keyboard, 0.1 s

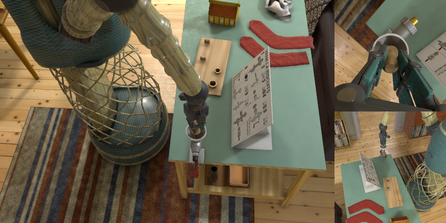R 7 1210 646, -1 100 -1, 91 2 40, 22. Base. Camera 1489, -8 86 51, 100 9 0

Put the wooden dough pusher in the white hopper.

> f7 x21
